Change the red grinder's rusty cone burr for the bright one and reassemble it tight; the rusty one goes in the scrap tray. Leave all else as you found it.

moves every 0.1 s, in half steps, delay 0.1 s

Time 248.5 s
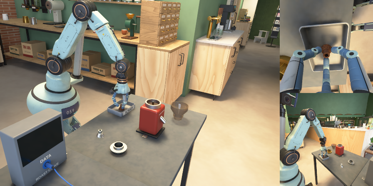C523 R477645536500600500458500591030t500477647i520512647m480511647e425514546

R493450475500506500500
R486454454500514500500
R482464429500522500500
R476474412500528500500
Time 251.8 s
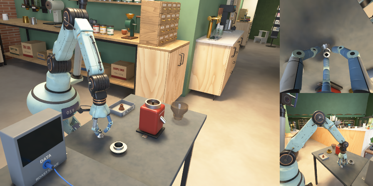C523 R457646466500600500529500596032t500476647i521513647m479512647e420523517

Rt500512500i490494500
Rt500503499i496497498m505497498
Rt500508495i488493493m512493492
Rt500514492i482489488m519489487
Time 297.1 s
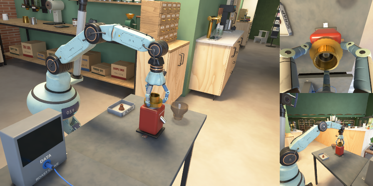C523 R521609484500600500541500409084t500449646i543524646m457526646e444539525

R497500500500610500500
R499500502500612500500
R499500502500608500500
R499500502500608500500
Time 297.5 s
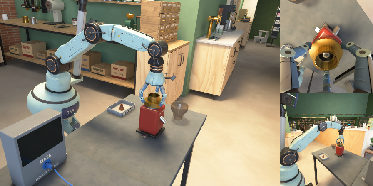C523 R521609484501600500460500408084t500449646i543524646m457526646e444539525

R500500500500608500500
R500500500500608500500
R499500502500612500500
R499500502500606500500
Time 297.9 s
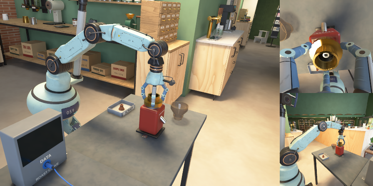C523 R520609484500600500406500466084t500449646i543524646m457526646e444539525

R502500501500588500500
R502500501500564500500
R502500501500534500500
hold
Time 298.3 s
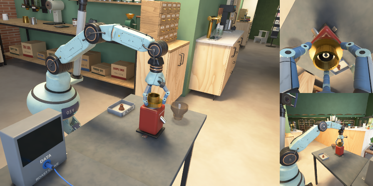C523 R520609484500600500403500523084t500449646i543524646m457526646e444539525

hold
Rt500517498i475488495m524484495
R500500500500498500500t500506499i491496499m508495499
R500500500500494500500t500499500i501500500m499501500
R502500501500490500500t500497500i503502500m498502500
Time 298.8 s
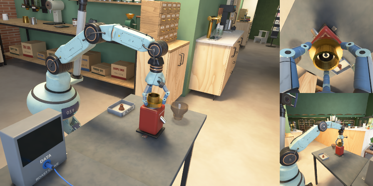C523 R520609484500600500403500524086t500448646i543525646m456526647e444539525

R502500501500472500500t500495500i504502500m496503500
R500500500500452500500t500493500i507504500m494503500
R500500500500428500500t500495500i507504500
R500500500500410500500t500498500i504502500m497501500
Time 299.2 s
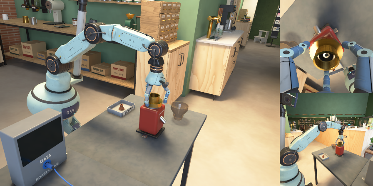C523 R521609484500600500400500497098t500442646i549528647m451529647e444539525

R500500500500402500500
R500500500502402501500i499500500
R500502500502402501500
R500502500500400500500
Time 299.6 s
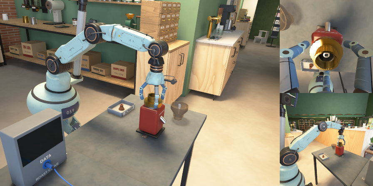C523 R520609484499600500427500432101t500441646i551530647m449529647e444539525

R500500500501400498500
R500500500500402500500
R500500500500400500500
R500500500502404501500
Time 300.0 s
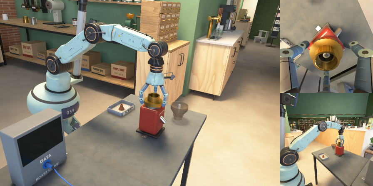C523 R521609484500600500493500400101t500441646i551530647m449529647e444539525

R500500500502420501500
R500502500500438500500
R500500500500466500500
hold
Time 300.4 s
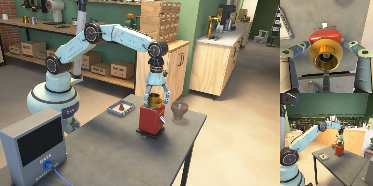C523 R521609484500600500545500411101t500441646i551530647m449529647e444539525

hold
Rt500506500i495497500m505497500
R500500500500502500500t500512500i490494500m510494500
R500500500500504500500i490494500m510494500
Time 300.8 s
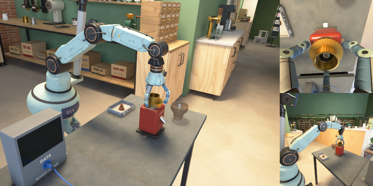C523 R521609484500600500546500411096t500444647i549528647m451528647e444539525

R500500500500510500500t500507500i496497500m504497500
R500500500500528500500t500499500i494496500m506496500
R500500500500548500500t500510499i481489497m519489497
R500500500500564500500t500520497i469483492m530482492
